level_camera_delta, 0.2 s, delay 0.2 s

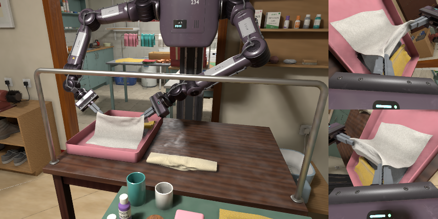R -320 411 1042, 72 61 -32, -68 58 -44, 2. L -100 412 1003, -79 61 5, -39 -57 72, 2. Base. Camera 510, 0 35 94, 100 0 0

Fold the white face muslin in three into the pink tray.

R493506472511511500498 L491503463508490495502 B500500500
